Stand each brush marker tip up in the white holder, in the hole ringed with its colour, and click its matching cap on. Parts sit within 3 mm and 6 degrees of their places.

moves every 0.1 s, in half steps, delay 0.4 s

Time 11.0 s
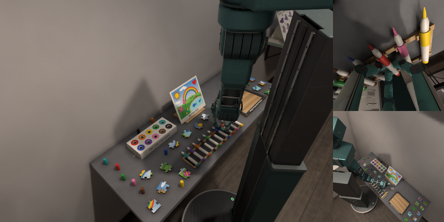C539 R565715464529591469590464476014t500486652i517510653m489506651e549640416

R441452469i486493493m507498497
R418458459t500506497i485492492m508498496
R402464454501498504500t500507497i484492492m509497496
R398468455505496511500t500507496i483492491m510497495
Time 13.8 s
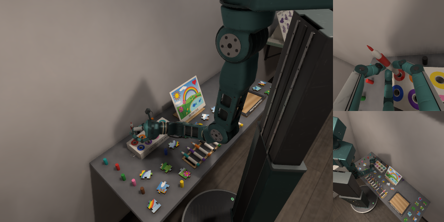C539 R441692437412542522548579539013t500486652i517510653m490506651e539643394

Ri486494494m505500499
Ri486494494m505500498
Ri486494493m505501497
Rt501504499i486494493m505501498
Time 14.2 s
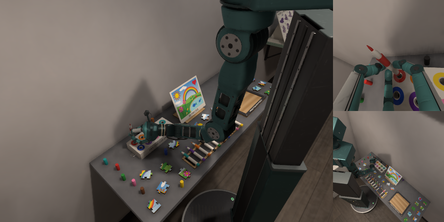C539 R441694438412543522548579539014t500486651i517510653m490506652e538643395

R502500500t501504499i486494493m505501498
R504502499500500498500i486494494m505500498
R504504499499500496500t501504498i486494494m505500498
R504508499499500494500t501504498i486495494m505500498
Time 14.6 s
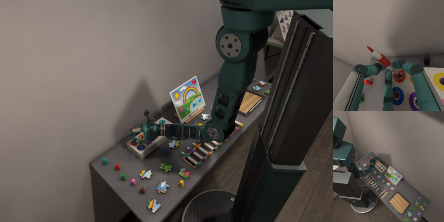C539 R441694438412543522548579539014t500486651i517510653m490506651e538643395

R502512500496500493500t501504498i486494493m505500498
R500518500t501503498i486494493m505500498
R500522502t501503498i486494493m505500498
R500524500t501504498i486495494m505500498
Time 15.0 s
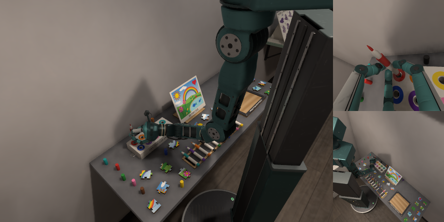C539 R442694437413544521549578539014t500486652i517510653m490506651e539643395

R500524500t501503499i486495494m505500498
R500524500t501503499i486495494m505500498
R500520500t501503499i486495494m505500498
R500514500t501504498i486495493m505500498
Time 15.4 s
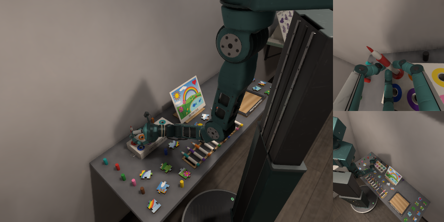C539 R442698437414547521551577538014t500486651i517510653m490506651e537643397

Rt501504498i486494493m505500498
Rt501504498i486495493m505500498
Rt501504498i485494493m506500498
Ri488495495m505500498
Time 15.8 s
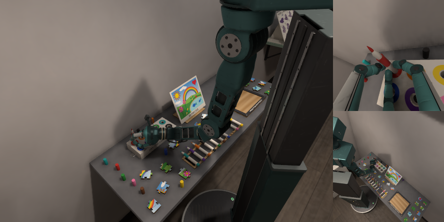C539 R442703437414547521551577538014t500486651i517510653m490506651e534643400

Rt500501499i496498498m502500499
R500502500t500499500i501500500m499500500
R500500500t500498500m498501500
R500496500t500498500i501501500m497502500
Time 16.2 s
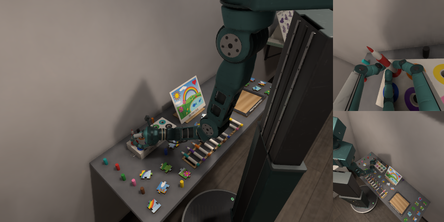C539 R442703437414547521551577538013t500486651i517510653m490506652e534643400

R500494500t500497500i501501499m496502500
R500492500t500494500i504503499m492505500
R504492499t500492501i505503500m489506501
R508492498t500493501i504502500m491505501
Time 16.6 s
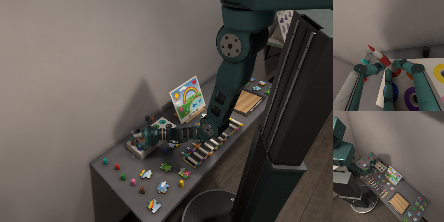C539 R442703437414547521551577537016t500485651i519511653m490506651e534643399

R516490496i501500500
R524488496m495503502
R529484493t500499500i499499500m498501501
R531482492t500499500
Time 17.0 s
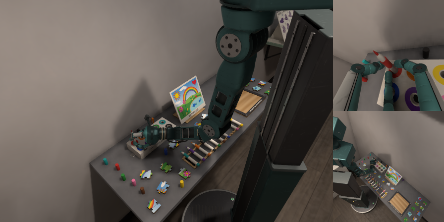C539 R442701437414547521551577538029t500478652i523513652m482510651e536643398

R521490495m501500500
R508496498
hold
hold
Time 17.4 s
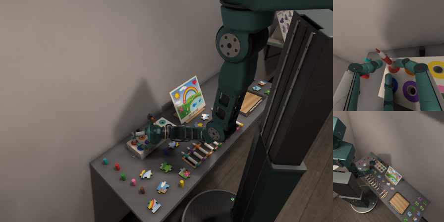C539 R447699436414547521552577538035t500475652i523513652m477513653e541644392

hold
hold
R500492500500494498500t500501500i498499499m503498499
R502486501496488493500t500505498i494496497m507496497
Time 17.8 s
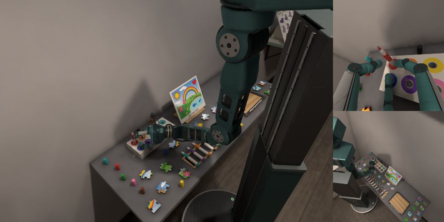C539 R449698436414547521551577538035t500475652i522513652m478513653e542644391

R512478505492482485500t500501499i498499499m502499499
R525476508488478478500t500504499i495497498m505497498
R552476512485474467500t500506498i492496497m508496497
R579480511482474453500t500508498i490494496m510494496
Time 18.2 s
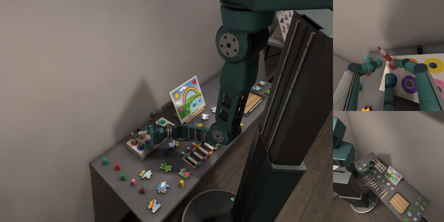C539 R449697436414548518551577539033t500475652i522513652m479512652e542644391

R601488508481482447500t500497502i504502503m495503503
R608496502483490447500m492505504
R610504495483498447500
R609506491485504448500i504502501
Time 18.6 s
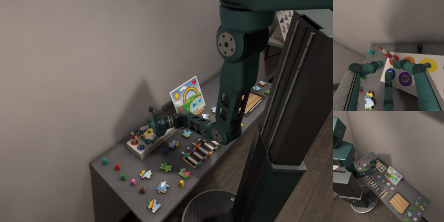C539 R457692437423564500559570542018t500481650i515508649m486508649e543644391

R608510487487510450500
R605512484487514450500
R605516482487518450500
R604518480489524449500
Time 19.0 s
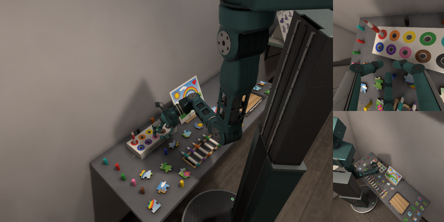C539 R480693437453587486579549537029t500477653i519511653m481511653e543644389

R598522480491530447500
R592526479491534447500
R576528481491538449500
R560528483494540452500
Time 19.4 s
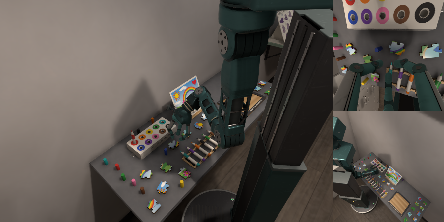C539 R504696434484597482595521524030t500476653i520512652m480512653e544643383

R537526491498538459500
R519524495498532468500
R508522498499522478500
R502520500501512487500
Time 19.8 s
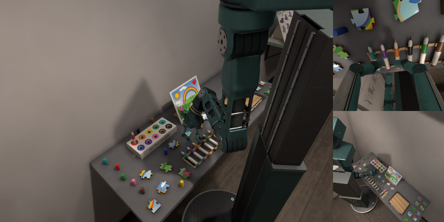C539 R522701429514596475599485498030t500476653i520512652m480512653e546643378

R500512500
hold
R500500500500500500500
hold
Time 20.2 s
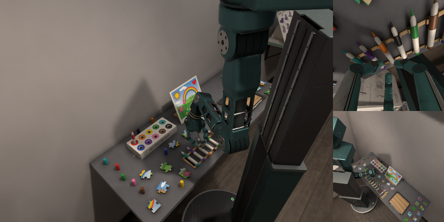C539 R527706428528591470591465478030t500476653i520512652m480512653e546643379

R500500500
hold
hold
R500510500
R500520500
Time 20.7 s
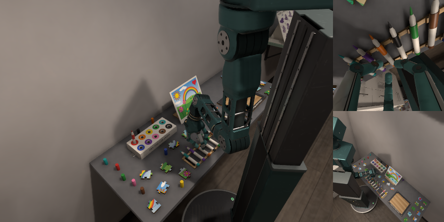C539 R527707428529591470590464477030t500476653i520512652m480512653e547643379

R500528500498502500500
R500530500
R500528500
R500524500
R500514500
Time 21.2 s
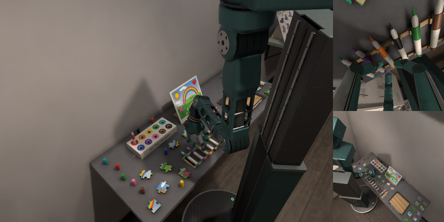C539 R527710428529591469590463477030t500476653i520512652m480512653e546643380

hold
hold
Rt500505500i496498500m505497500
hold
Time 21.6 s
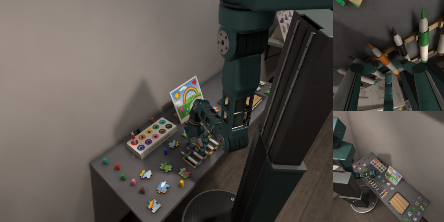C539 R527715428528591468590464477030t500477652i520512652m480512653e546643381

Rt500505500i496498500
Rt500505500i496498500m505497500
R500500500t500505500i498499500m505497500
Rt500499500i500500499m505497500
Ri500500499
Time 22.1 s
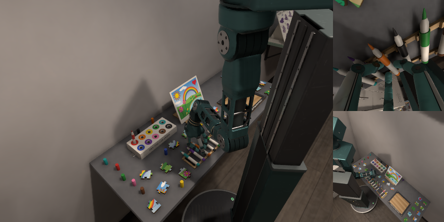C539 R527715428528591469590464477022t500481652i518510652m484510653e546643381

Rt500505498i493496497m505497497
Rt500510496i489493495m509495494
Rt500508497i491495496m507496495
Ri489494496m507496496
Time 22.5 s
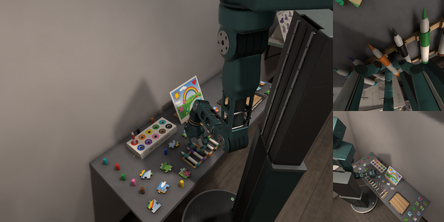C539 R527715428528591469590464477018t500483653i518510653m487507653e546643381

Rt500505498i488493495
hold
Rt500506498i487493494m507496496
hold
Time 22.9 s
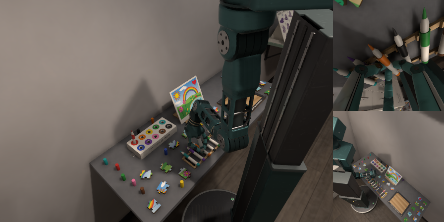C539 R527715428528591469590464477014t500486652i517510652m490506652e546643381

R500494500t500506497i487493493m508496496
R500480500i486493493m508496496
R492466502t500506497i487493494m508497496
R477458506m507497496
R455456511503498505500i486493493m507498496
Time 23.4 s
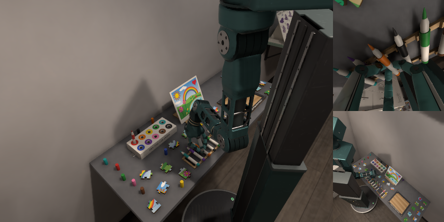C539 R527715428528591469590464477013t500486652i517510653m490506652e546643381

R432462515511494518500i486493493m507498496
R414468519518488532500t500506497i485493493m508498496
R406474519525484543500t500507497i484492492m509497496
R400476521529484550500i484492492m509498496
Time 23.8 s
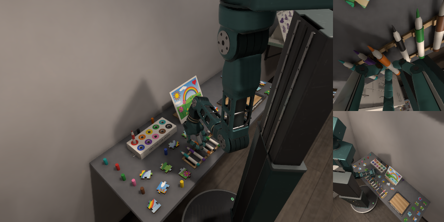C539 R524708429528591469590464477013t500487652i517510653m491505651e546643381

R396476522530484552500i484492492m509498496
R395474524527484551500i484492492m509498496
R393474525527484551500i483492492m509498496
R393476527529484550500i483492492m509499496
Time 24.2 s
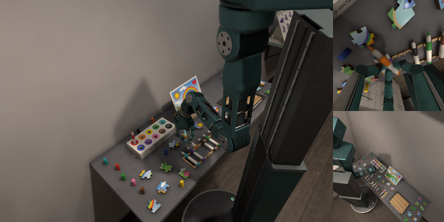C539 R505701434508599485598490482013t500487652i517510653m491505651e548643380

R395476526530484552500i483492491m509499496
R399478523530484554500i483492491m509499496
R407482523530484554500i483492491m509499496
R419490520532482552500i483492491m509500496
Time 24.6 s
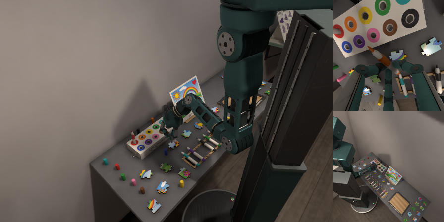C539 R482696439473596503596527495012t500487652i517510653m491505651e549643380

R435496518532484552500i483492491m509500496
R452504514527486549500i483492491m509500496
R472512511523488542500i483492491m509500496
R485516508518490532500i483492491m509500497
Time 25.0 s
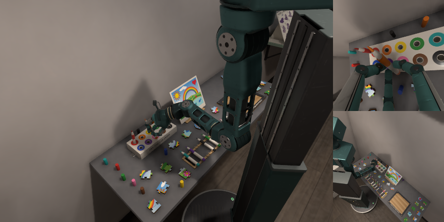C539 R461691444439578516579559516012t500487652i517510653m491505651e547643385

R495518505514494521500i483492491m509500497
R499514502507496511500i482492491m509500497
Rt501506497i482492491m509500496
Rt501506497i482492491m508500496
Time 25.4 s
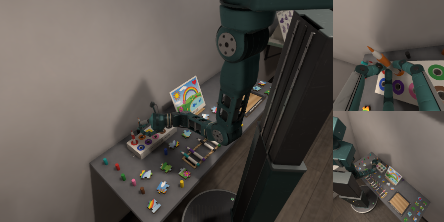C539 R451692446417551521555576535012t500487652i517510653m491505651e541644394

Rt501506497i482492491m508500496
Rt501506497i482492490m508500496
Rt501506497i482492490m508500496
Rt501506497i482492490m508500496
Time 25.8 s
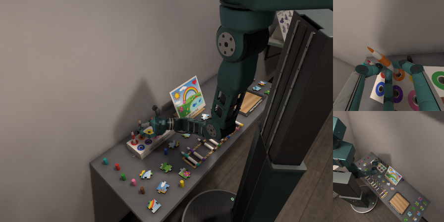C539 R451694447412544521548578540012t500487652i517510653m491505652e539643397

Rt501506497i482492491m508500497
Rt501506497i482492491m508500497
R500502500t501506497i482492491m508500497
R500502500498500499500t501506497i482492491m508500497
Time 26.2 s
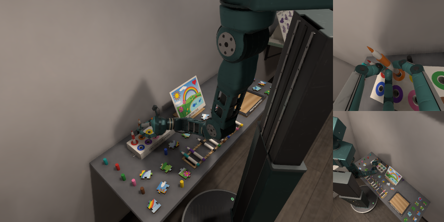C539 R451694447413544521549578540012t500487652i517510653m491505651e539643397

R498506500497500495500t501506497i482492491m508500497
R500510500497500495500t501506497i482492491m508500497
R500516500497500497500t501506497i482492491m508500497
R500520500t501506497i482492491m508500497
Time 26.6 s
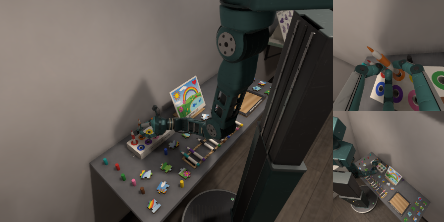C539 R451694447413544521549578539012t500487652i517510653m491505652e539643397

R500522500t501506497i482492491m508500497
R500524500t501506497i482492491m508500497
R500524502t501506497i482492491m508500497
R500524500t501506497i482492491m508500497
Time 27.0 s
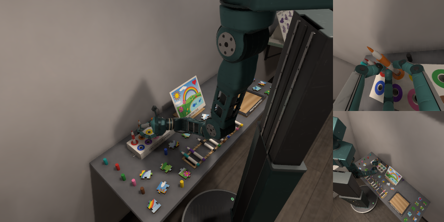C539 R451697447414547519551577538012t500487652i517510653m491505652e538643399

R500516500t501506497i482492491m508500497
R500508500500500498500t501506497i482492491m508500497
Rt501506497i482492491m508500496
R500502500t501506497i482492491m508500497
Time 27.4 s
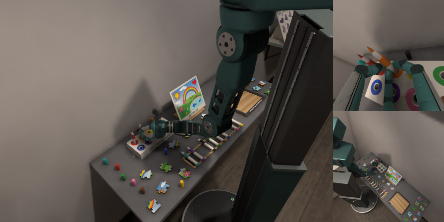C539 R451702447414547520551577538012t500487652i517510653m491505652e535642403

Rt501506497i482492490m508500496
Rt501506497i482492491m507500497
Rt501503499i491496496m504500499
R500504500t500499500i499500500m499500500
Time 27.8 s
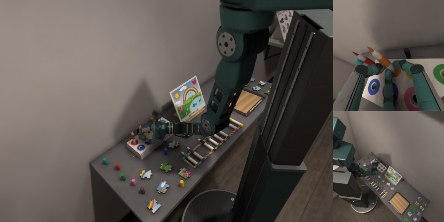C539 R451703447414548519551577537012t500487652i517510653m491505652e534642403

R500502500i501500500
R500498500t500498500i501501500m498501500
R500494500t500498500i501501499m497502500
R500492500t500497500i502501499m496502500
R500490500t500491500i506504499m488507500
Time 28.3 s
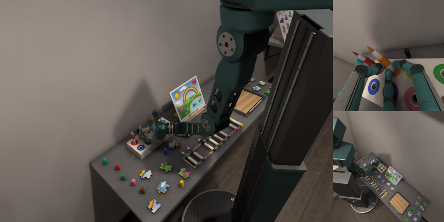C539 R451703447414548519551577537014t500486652i518511653m492505652e534642404

R502488500t500491500m489506501
R504484499i503502500
R506478499i499499501
R510472498i498499500
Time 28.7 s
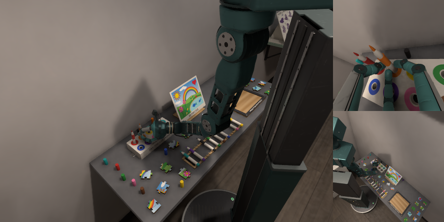C539 R451702447414548519552577537019t500483652i520512652m488507651e535643402

R512466497i498499500
R510472498
R504484499
hold
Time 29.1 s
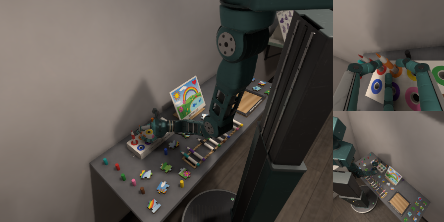C539 R452699447414548519552577537035t500475652i524514653m479512652e538643398

hold
hold
hold
R504494499501498496500t500501500i498499500m501499500
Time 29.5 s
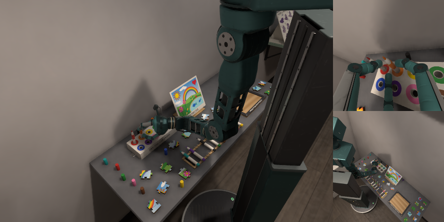C539 R453694446414548519552577537034t500475652i523513652m479512652e540644395

R510486500501496487500t500502500i496498499m504498499
R531480500500496475500t500501500i498499500m501499500
R556478502498496468500t500502500i497498499m503498499
R582480506495498462500t500500501i500500501m499501500
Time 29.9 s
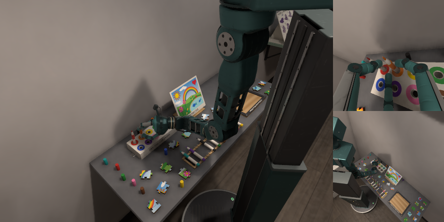C539 R453694446414548519552577538034t500475652i523513652m479512652e541644394

R599484508492500461500
R608490510490502461500
R610496512490504461500
R611500514488508462500
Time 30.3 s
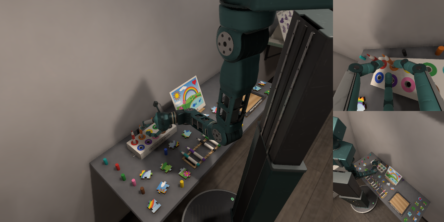C539 R462690447424563517564566539029t500477652i520511652m481511652e544644387

R609502516487510464500
R610502518487510464500
R609504522487510464500
R609506522485514465500
